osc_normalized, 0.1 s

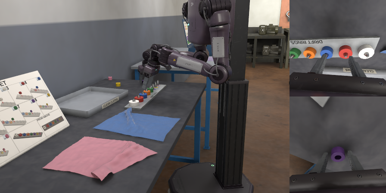R 352 -485 821, 13 -32 -94, 93 38 0, 51. L 379 -10 900, 29 -18 -94, 53 85 0, 58. Base. Camera 517 1521 1280, -8 -96 -28, -100 9 -3

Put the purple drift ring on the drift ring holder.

[0.001, 0.001, -0.008, 0.000, 0.000, 0.000, 0.07, 0.000, 0.000, 0.000, 0.000, 0.000, 0.000, -0.05, 0.000, 0.000, 0.000]
